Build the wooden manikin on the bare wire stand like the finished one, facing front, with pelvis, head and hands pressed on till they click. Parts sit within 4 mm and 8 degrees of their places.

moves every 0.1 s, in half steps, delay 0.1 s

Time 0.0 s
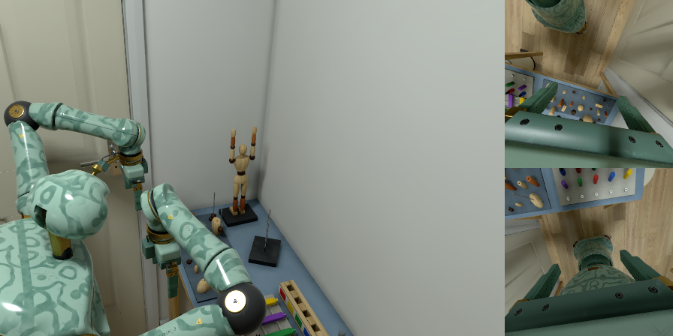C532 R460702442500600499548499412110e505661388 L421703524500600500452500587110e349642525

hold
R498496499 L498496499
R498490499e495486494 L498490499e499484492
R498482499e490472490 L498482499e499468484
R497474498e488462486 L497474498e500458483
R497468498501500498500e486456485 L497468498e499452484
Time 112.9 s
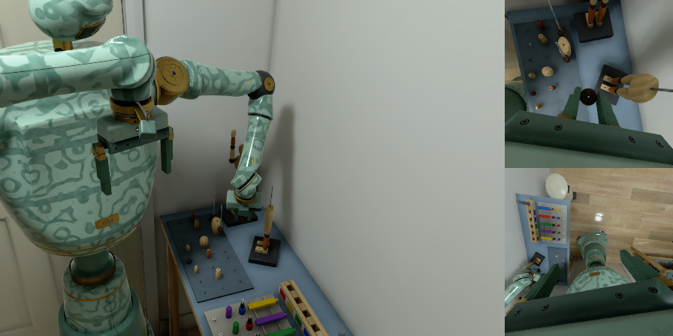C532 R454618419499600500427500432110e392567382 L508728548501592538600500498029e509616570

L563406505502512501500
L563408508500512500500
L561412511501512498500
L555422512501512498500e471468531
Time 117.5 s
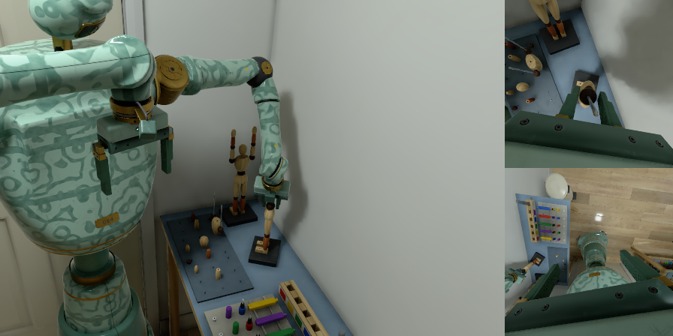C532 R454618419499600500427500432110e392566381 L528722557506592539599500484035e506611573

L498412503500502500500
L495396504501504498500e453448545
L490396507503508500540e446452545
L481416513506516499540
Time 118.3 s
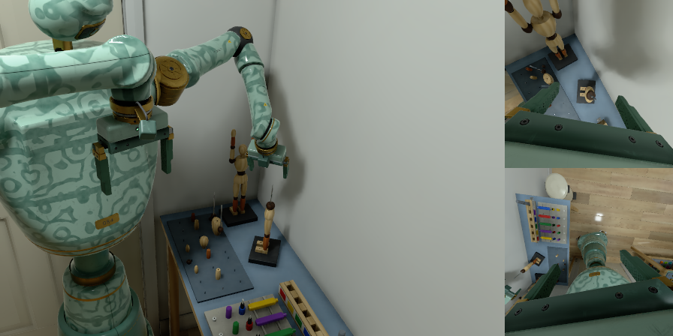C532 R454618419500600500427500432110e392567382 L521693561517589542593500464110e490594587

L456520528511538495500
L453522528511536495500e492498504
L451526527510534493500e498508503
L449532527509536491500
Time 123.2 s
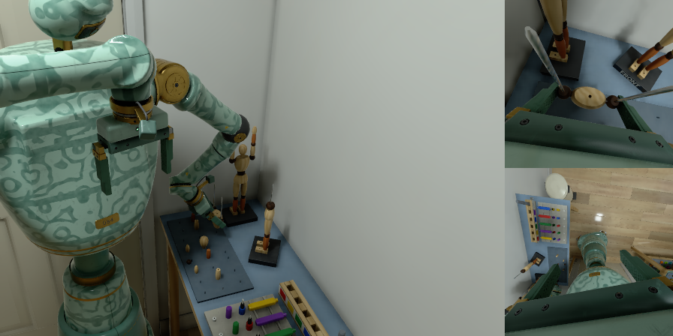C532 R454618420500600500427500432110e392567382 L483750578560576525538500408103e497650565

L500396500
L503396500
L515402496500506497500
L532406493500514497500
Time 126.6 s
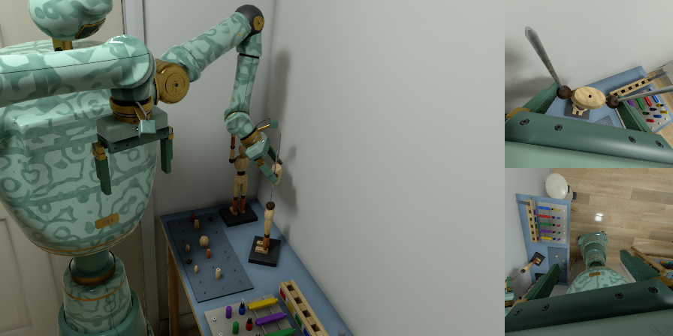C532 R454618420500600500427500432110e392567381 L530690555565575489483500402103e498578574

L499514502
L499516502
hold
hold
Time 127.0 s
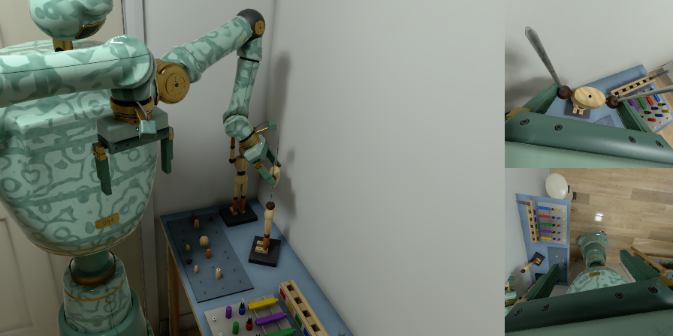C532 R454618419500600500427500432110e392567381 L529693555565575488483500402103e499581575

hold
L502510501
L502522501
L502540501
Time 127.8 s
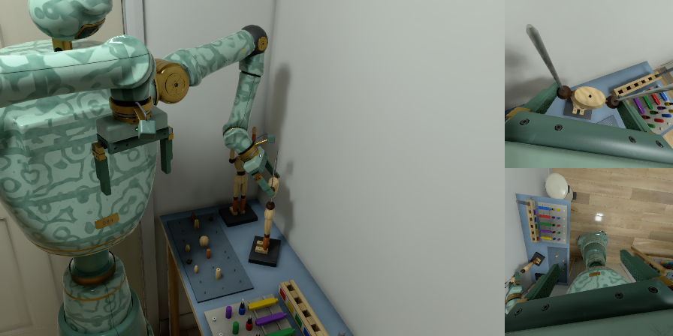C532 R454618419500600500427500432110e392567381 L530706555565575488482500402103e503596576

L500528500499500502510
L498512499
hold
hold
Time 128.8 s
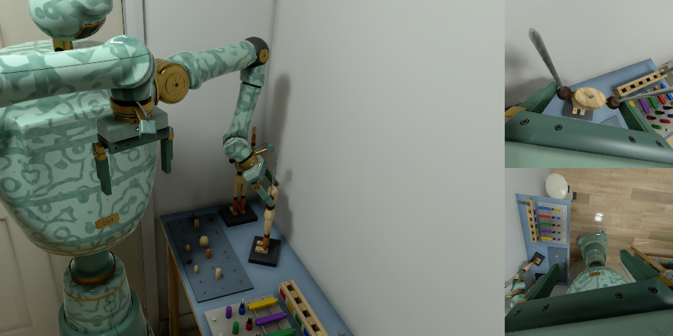C532 R454618419500600500427500432110e392567381 L530711555564576488482500402110e504599576

L483480503
L472468505
L467460506
L469464505
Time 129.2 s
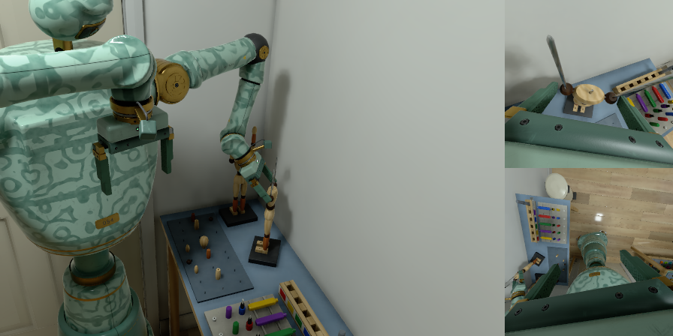C532 R454618420499600500427500432110e392567382 L525706556564576488483500402110e503594576

L477476505500498500460
L477492508502494501460
L471508514502488504460
L451528524500480507460
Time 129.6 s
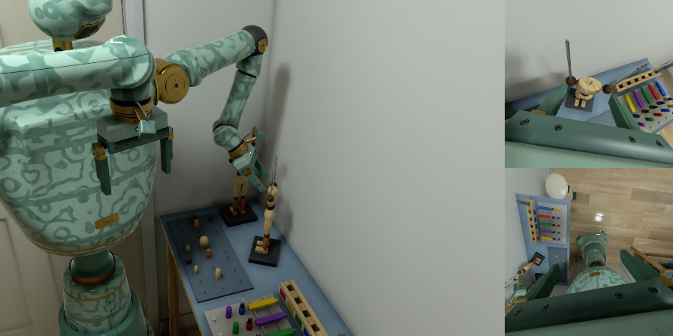C532 R454618419500600500427500432110e392567382 L520703558564576491485500401070e502592576

L430544533500470510500
L419556538500464510500
L417562537500462510500
L420566536499462512500
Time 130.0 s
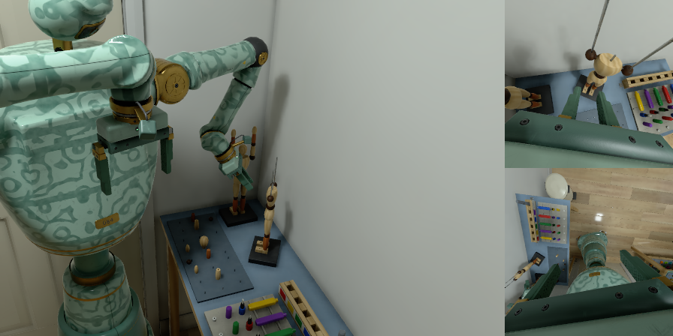C532 R454618420500600500427500432110e392567381 L505712565560580504508500400030e503607577

L423568536498462513500
L422572533498462513500
L425574530496462512500
L428576529496462512500
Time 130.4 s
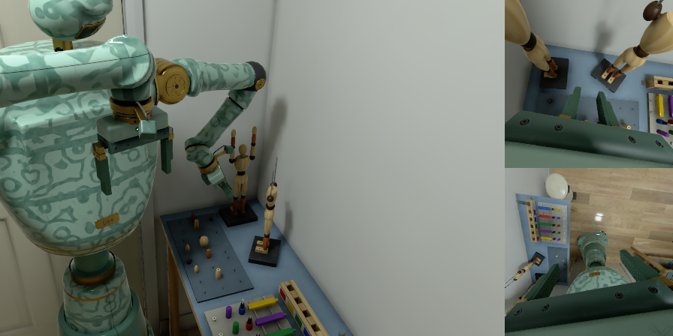C532 R454618419500600500427500432110e392567381 L489727572550585518535500406030e502625575

L429580528496462512500
L431580525495462511500
L432580523493462510500
L435580522493464510500
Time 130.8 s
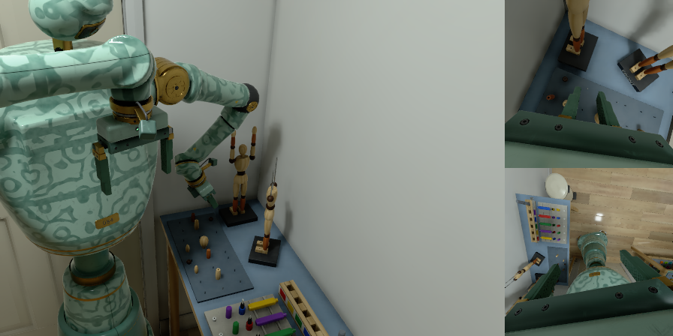C532 R454618419500600500427500432110e392567381 L474745578537589527560500420030e497641573

L442574520494468508500e471560482
L455556515495474507500
L473532507497484505500
L488516504
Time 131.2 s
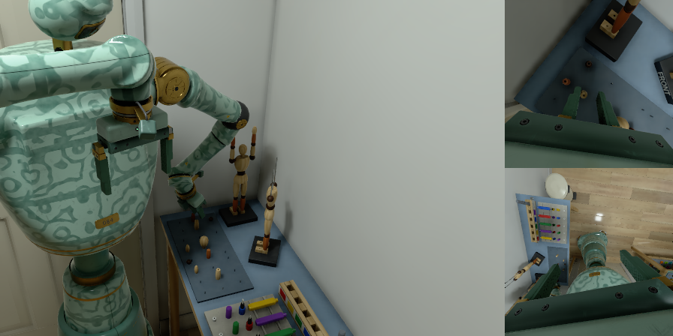C532 R454618420500600500427500432110e392567381 L463758582526592530576500435030e491650570

hold
L500500500
hold
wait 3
L501512498500498500500
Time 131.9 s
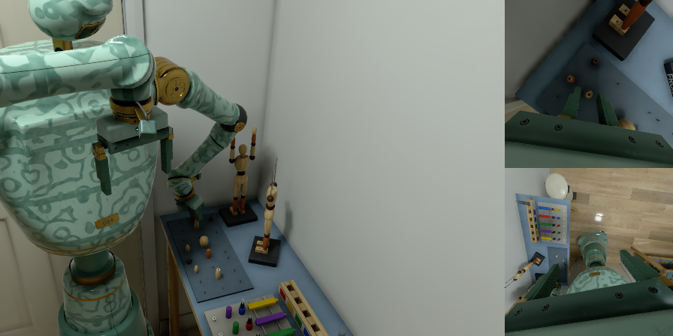C532 R454618419500600500427500432110e392567381 L462760582525592530577500436030e491651570

L501528498
L501544498
L501550498
L500542497
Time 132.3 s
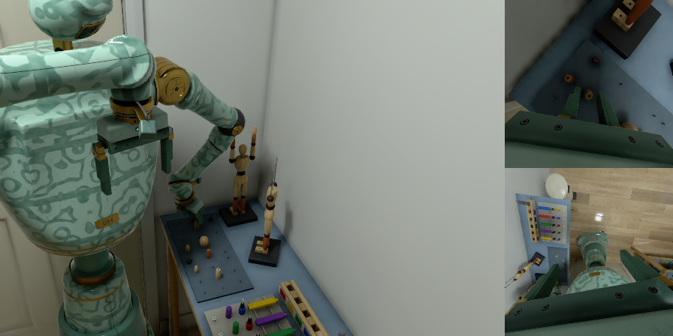C532 R454618419500600500427500432110e392567381 L462767582525592530577500436030e488657567

L498528499
L498512499
hold
L500500500
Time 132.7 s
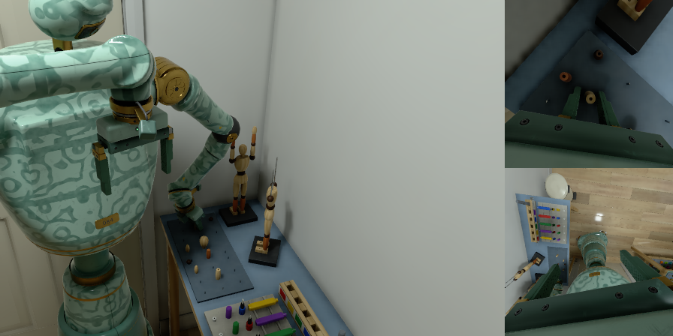C532 R454618419500600500427500432110e392567381 L462772582525592530577500436030e486659566

L499500502500500500470
hold
L500500500
hold
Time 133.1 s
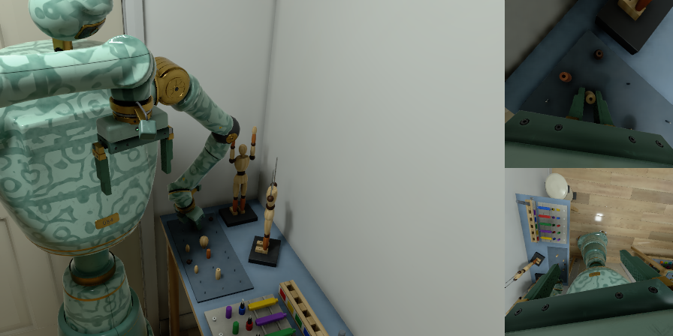C532 R454618419500600500427500432110e392567381 L462772582525592530577500436016e486659566

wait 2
L500486500
L501468498
L512442496
L527422490
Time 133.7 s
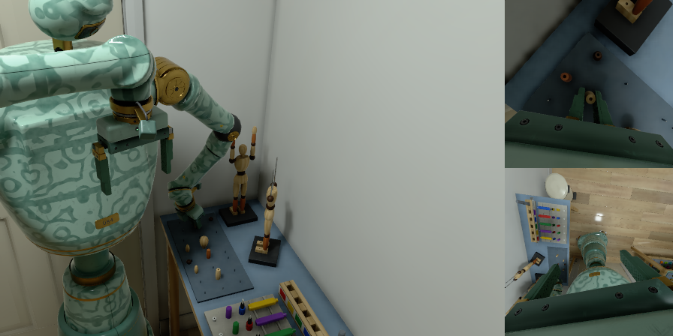C532 R454618420500600500427500432110e392567382 L462768582524592530577500436016e489654568

L547414479e554426517
L561416472
L571420469
L574422469
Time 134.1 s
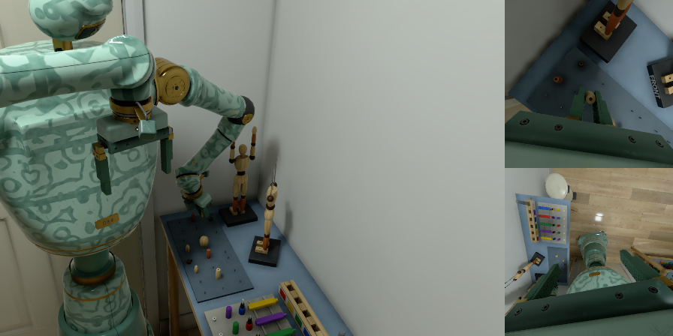C532 R454618419500600500427500432110e392567382 L473750577524592530577500437016e500637572

L572424471
L571422472
L570420474500502500500
L570418474
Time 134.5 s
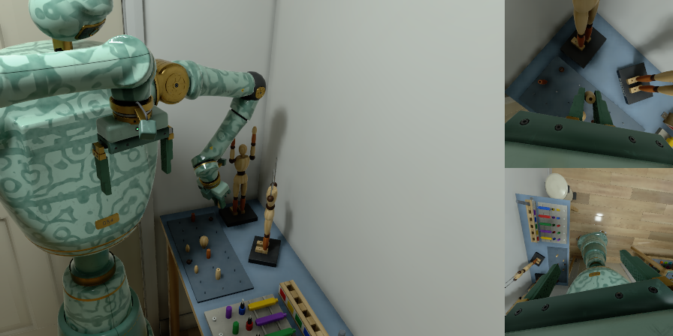C532 R454618420500600500427500432110e392567382 L488734571524592530577500437016e505618575

L569416475
L567414479
L566414480
L564412482
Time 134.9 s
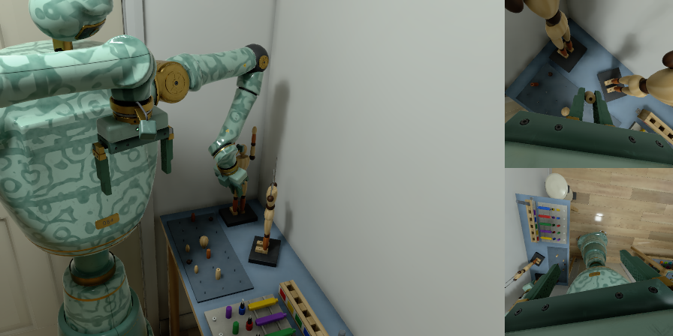C532 R454618419499600500427500432110e392567382 L502716566524592531577501436016e502597577

L563412484
L562410485e467418501
L559410486
L558410487
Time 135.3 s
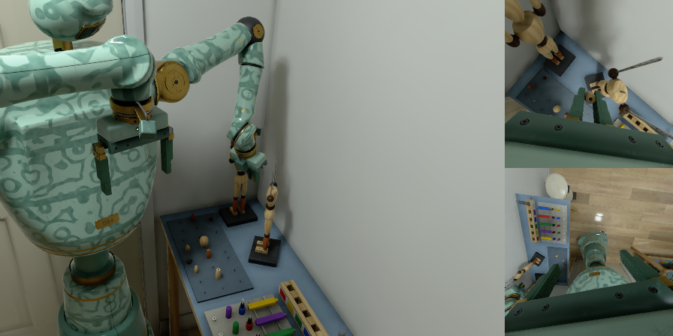C532 R454618419499600500427500432110e392567382 L516697562525592531577501436016e496579577

L554414489
L550420492
L536440494
L522462496
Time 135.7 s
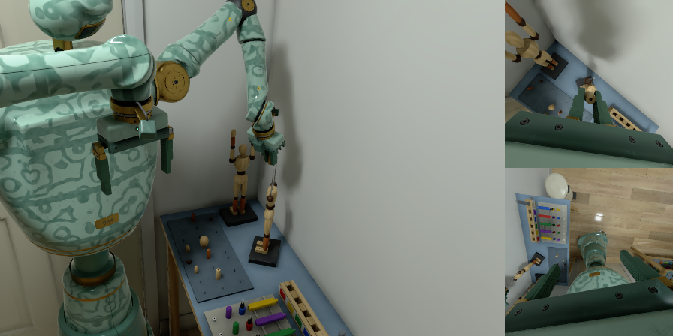C532 R454618419499600500427500432110e392567382 L527679560525592530577500436016e491566573

L511482498
hold
hold
L499500502
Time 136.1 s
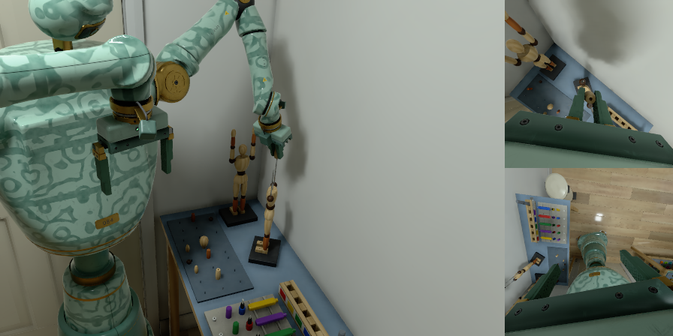C532 R454618419500600500427500432110e392567382 L529676559525592530577500436016e490564572

hold
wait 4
L503500517
L504502532e487500511
L506504533
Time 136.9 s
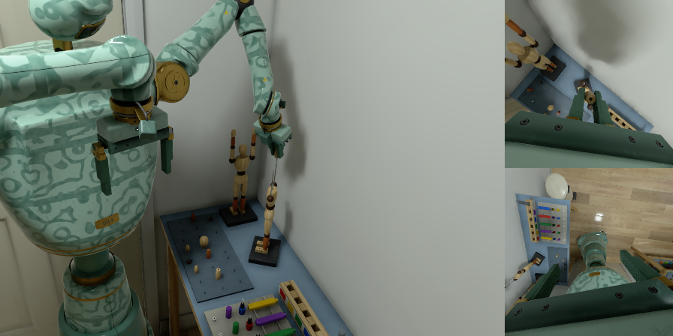C532 R454618419500600500427500432110e392567381 L530676563525592530577500436016e489564573

L503506527
L502508514
L502512504
L500514500
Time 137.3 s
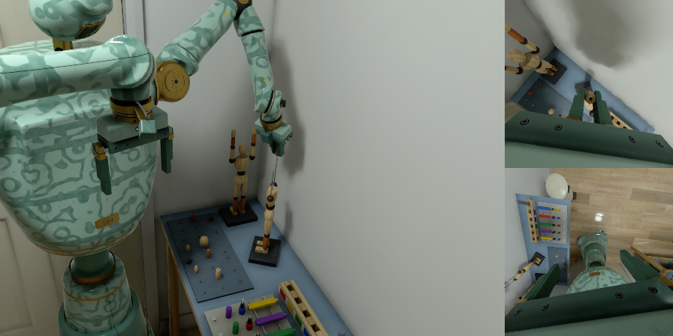C532 R454618419500600500427500432110e392567381 L530678566525592530577500436016e489565574

L498514499
L497510500
hold
hold
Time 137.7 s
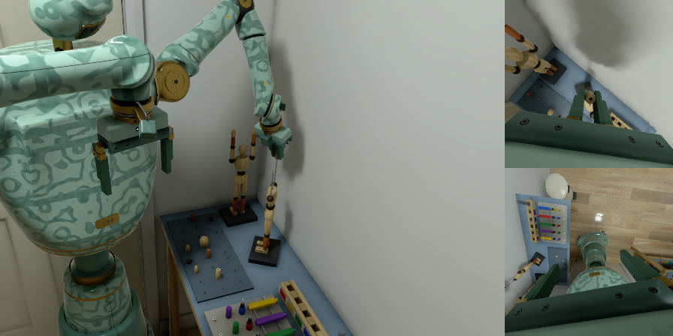C532 R454618419500600500427500432110e392567381 L530680566525592530577500436016e490567575

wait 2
L500512500
L500530500
L500554500
L501572498
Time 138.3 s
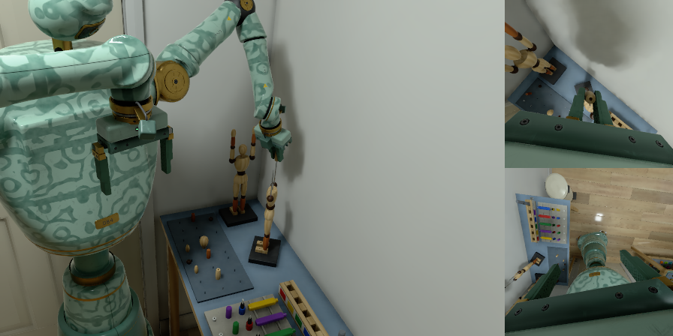C532 R454618419500600500427500432110e392567381 L530685566525592530577500436016e493572576

L501582498
L500576500
L498556499
L498534499498500499510
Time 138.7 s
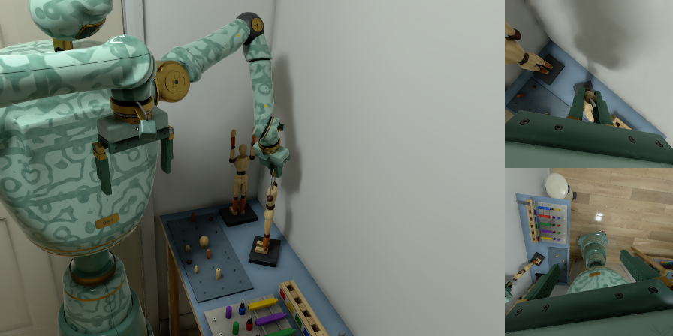C532 R454618420500600500427500432110e392567381 L530701566524592530577501436016e500587577

L498516499498500499506
hold
hold
hold
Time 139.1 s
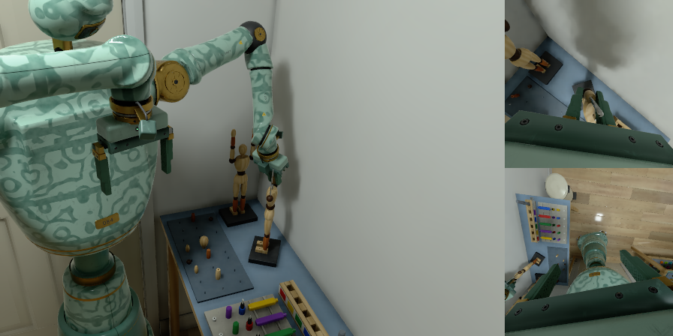C532 R454618419500600500427500432110e392567381 L530705566525592530577500436022e501588577

hold
L499486502
L499470502e487476505
L500450500e478460504
L497438498
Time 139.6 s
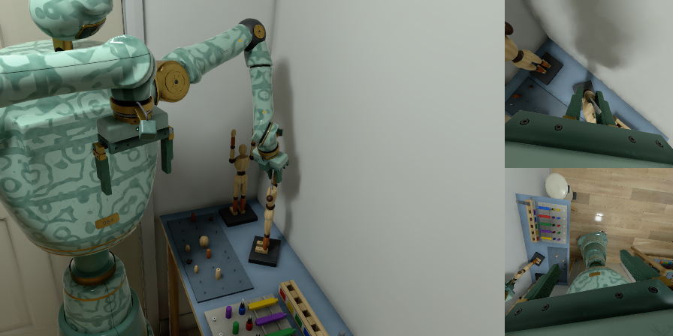C532 R454618419499600500427500432110e392566381 L530701566525592530577500436022e498583577

L484452484
L469476471502500501505
L446504472502490501500
L428522483500480500500
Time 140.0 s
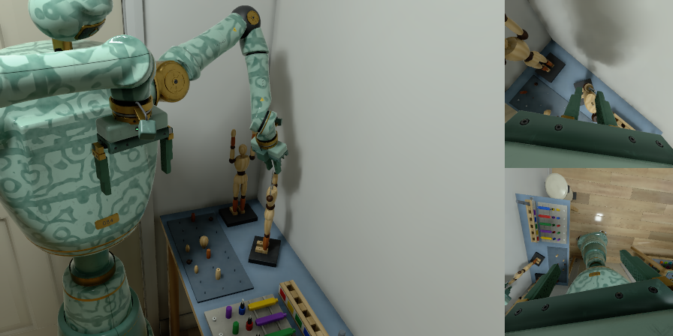C532 R454618419500600500427500432110e392567382 L526692562525592531578500437027e496579577

L419534504500472500500
L418540525500466500500
L421548539500464500500
L423556543499464502500
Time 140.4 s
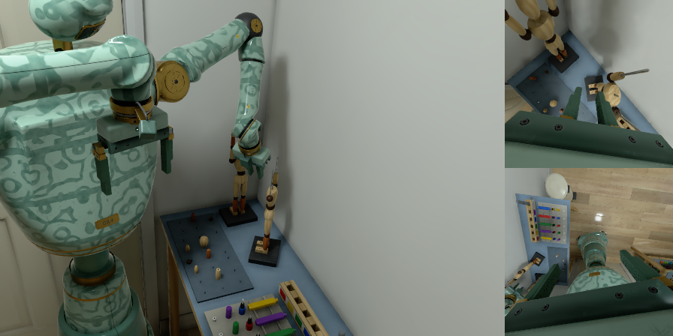C532 R454618419500600500427500432110e392567382 L509700565518592535589500455027e498586578

L428562547499464502500
L431568549500466500500
L434572551502470501500
L438574552502474501500
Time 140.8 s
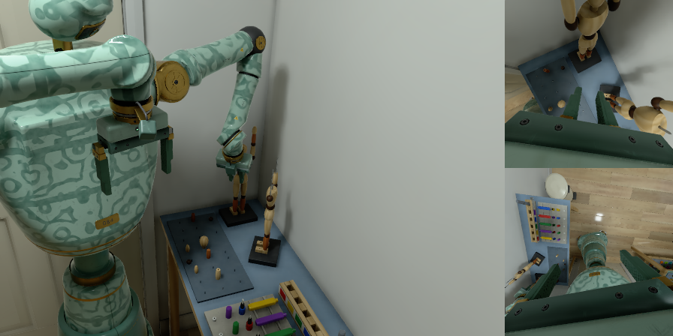C532 R454618419500600500427500432110e392567382 L494714575509592538598499479027e502598578

L442574550500476500500
L445576549500478500500
L450580550499480502500
L455582546499480502500
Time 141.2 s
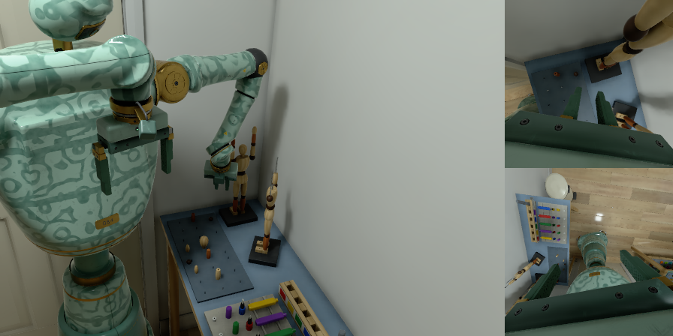C532 R454618419500600500427500432110e392567382 L482730586502592539600500496027e504614576

L458588541500482500500
L465592536500486500500
L477590525500490500500e483592476
L486586517e481584472
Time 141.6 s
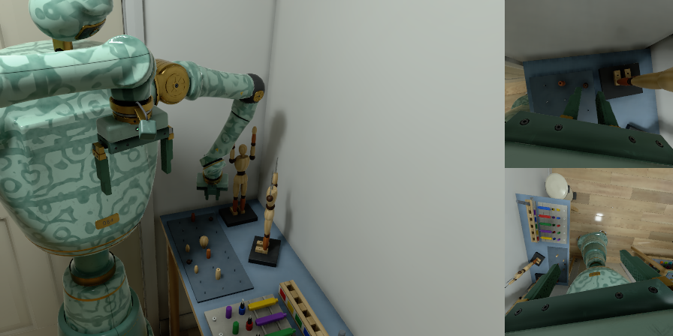C532 R454618420500600500427500432110e392567382 L473750595497592539600500507027e501634572

L494564508500498500500
L497540505
L500518503
hold
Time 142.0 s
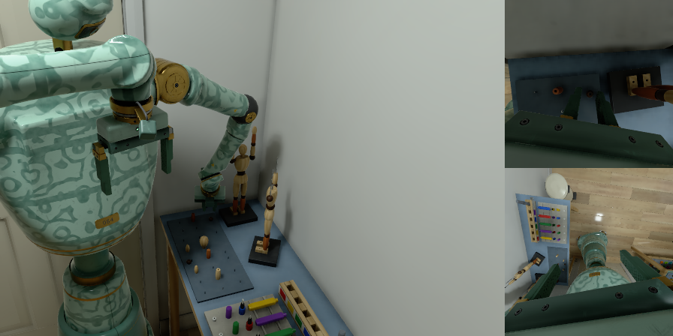C532 R454618419500600500427500432110e392566381 L472762597496592538600500509027e498644569

hold
hold
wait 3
L503510500
L508522499
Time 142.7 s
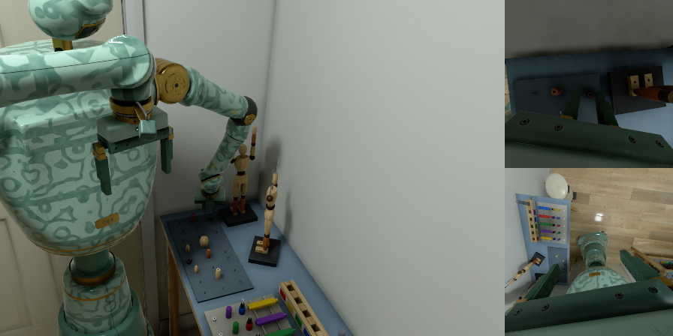C532 R454618419500600500427500432110e392566381 L472762597496592539600500509027e498644568

L508534499
L506540502
L502534501
L500524500
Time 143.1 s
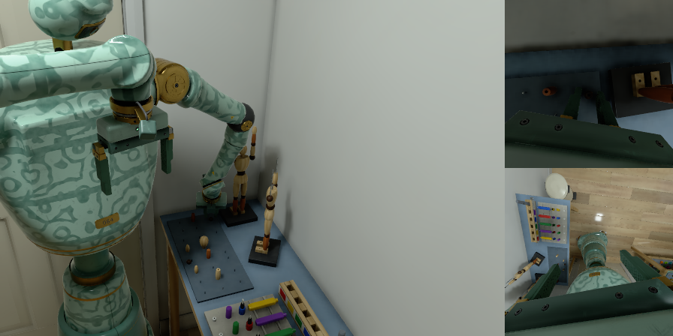C532 R454618419500600500427500432110e392566381 L474770597496592538600500509027e495651565

L500510500
hold
hold
L500500500500500500473
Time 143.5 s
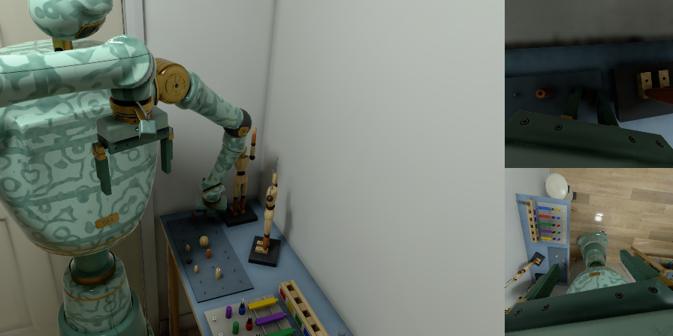C532 R454618419500600500427500432110e392566381 L474772597496592539600500509027e495652565

hold
hold
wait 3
L500484500
L501466498
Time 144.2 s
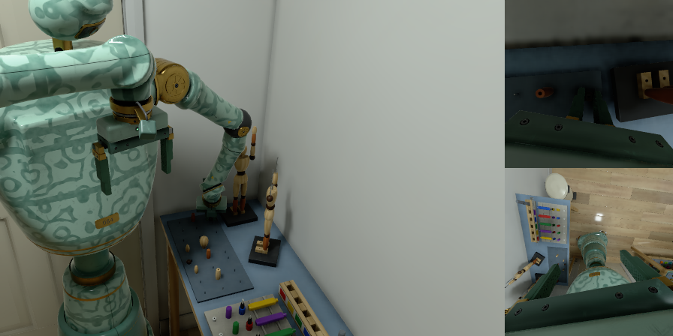C532 R454618419500600500427500432110e392566381 L474772597496592539600500509016e495651565

L511438491500502500500
L524416480500504500500
L538406471500506500500
L545406464500508500500
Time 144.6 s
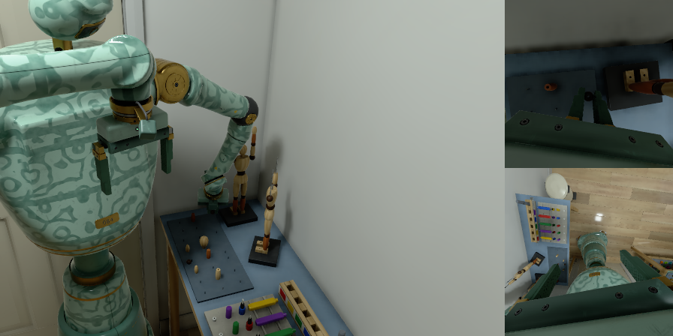C532 R454618420500600500427500432110e392566381 L477758594497592539600500507016e502636570

L551404460500508500500
L552406461500508500500
L553406459500508500500
L553406459500508500500
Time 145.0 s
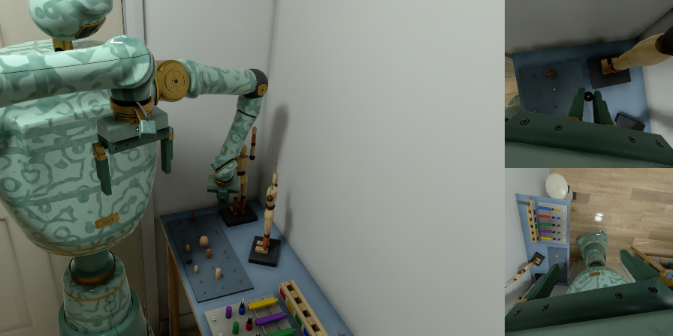C532 R454618419499600500427500432110e392566381 L488738585500592539600500501016e505615575

L553410459500508500500
L556408459500510500500
L556410459500508500500e471428521
L559412458500508500500e466440520
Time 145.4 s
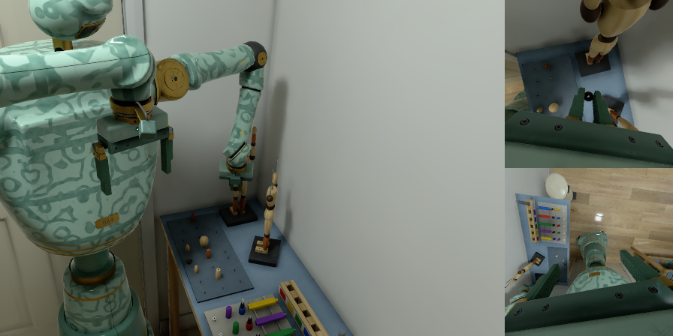C532 R454618419499600500427500432110e392567381 L500718576502592539600500495016e500598579

L560412457500508500500e471446514
L562412458500508500500
L563414456500508500500
L564416455500508500500
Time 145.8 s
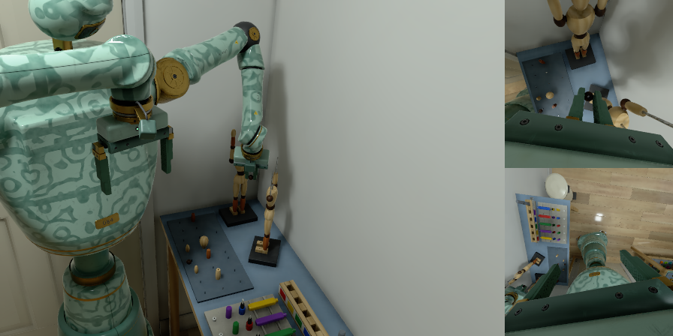C532 R454618420500600500427500432110e392566382 L513700567504592539599500490016e495587581

L564416455500508500500
L563416459500506500500
L556428473500506500500e492490501
L547444492e489494505
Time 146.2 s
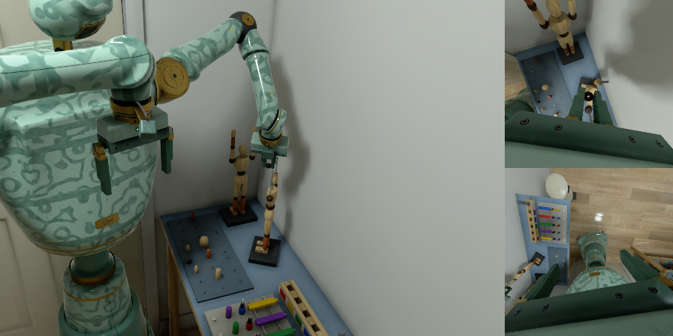C532 R454618419500600500427500432110e392567382 L526682558506592539599500485016e492582581

L532466513500502500500
L519484526
L506496519
hold
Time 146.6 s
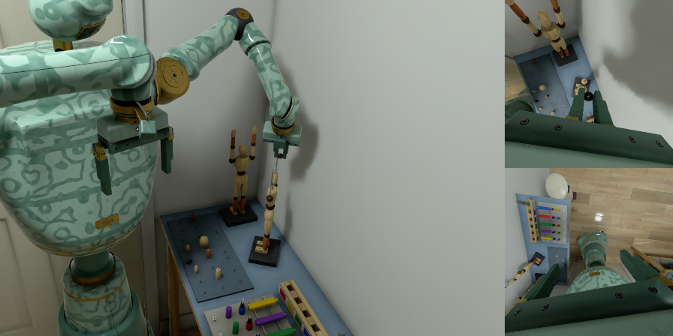C532 R454618420500600500427500432110e392567382 L532676561506592539599500483016e490581582

L499500502
hold
hold
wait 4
L495500514
